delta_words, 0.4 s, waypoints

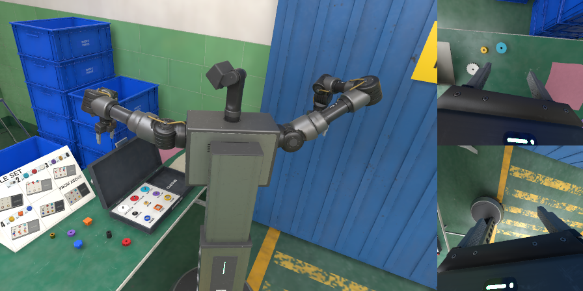R 568 680 1398, 0 100 0, 100 0 4, 110. L -587 852 1471, -18 98 11, 55 0 83, 77. Base. Camera 1845, 4 50 87, 100 -8 0

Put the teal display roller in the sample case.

R left 5 away 6 ccw 1 L left 28 down 1 near 43 ccw 4 B500500474
